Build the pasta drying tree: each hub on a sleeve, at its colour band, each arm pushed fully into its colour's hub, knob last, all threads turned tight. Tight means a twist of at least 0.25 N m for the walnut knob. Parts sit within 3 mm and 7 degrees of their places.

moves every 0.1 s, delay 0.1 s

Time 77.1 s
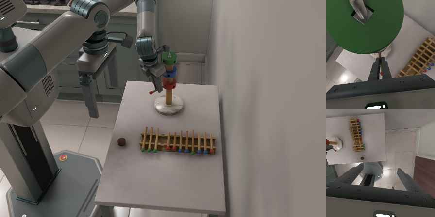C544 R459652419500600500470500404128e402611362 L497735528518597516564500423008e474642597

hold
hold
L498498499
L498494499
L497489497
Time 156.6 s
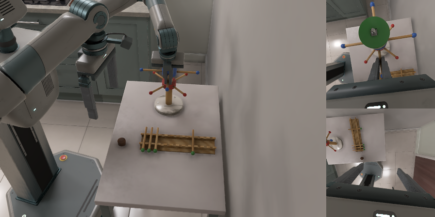C544 R459652418500600500470500405128e402611362 L507717520502597524600500491008e478635583

L499499501500500500510
L499499502500500500508
Le500497497
hold
hold
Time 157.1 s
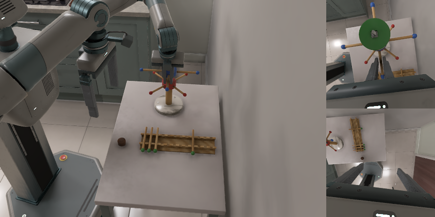C544 R459652419500600500471500404128e402611362 L507717521502597524600500491016e478635584

L499494498
L499488496
L498478489
L496473479
L492476462
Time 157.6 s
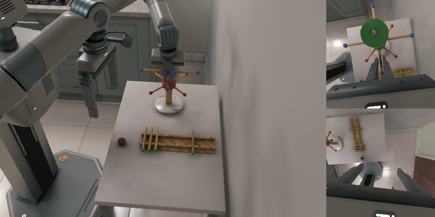C544 R459652419500600500470500405128e402611361 L507713518502597524600500491016e478633582

L488487449
L484507443e513496445
L482525445
L482541452
L483550460
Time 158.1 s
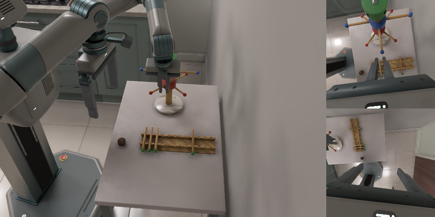C544 R459652418500600500470500405128e402611361 L502713496502597524600500491016e481629563

L485557468
L486560473500499500500
L488562476e514535467
L490562478e512535468
L492558482e510535473
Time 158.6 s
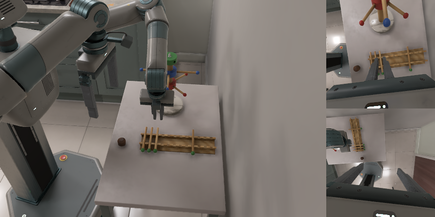C544 R459652418500600500470500404128e402611362 L496736484501597525600501492016e488641546

L494551486e507531477
L497538491e505525485
L498525495
L499512498
hold
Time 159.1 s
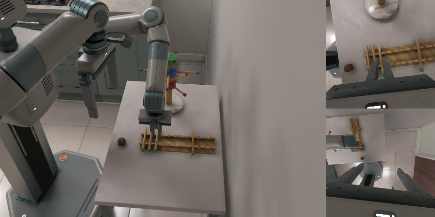C544 R459652418500600500470500404128e402611361 L494757478501597525600501492016e491653537

hold
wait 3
L500499502
hold
hold
hold
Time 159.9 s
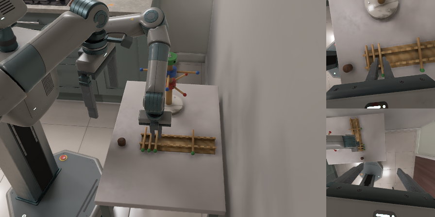C544 R459652418500600500470500405128e402611361 L494758478501597524600501492016e491654537

L499502500499500499500
L499506500
L499513500
L499517501
L499517501
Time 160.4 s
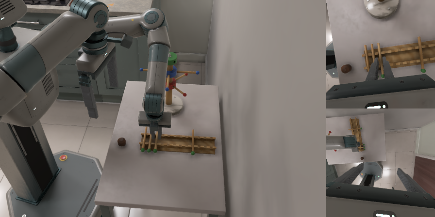C544 R459652418500600500470500405128e402611361 L494761477502597524600500492016e491655537

L499513501
L499507500
hold
hold
L500499500500499500484
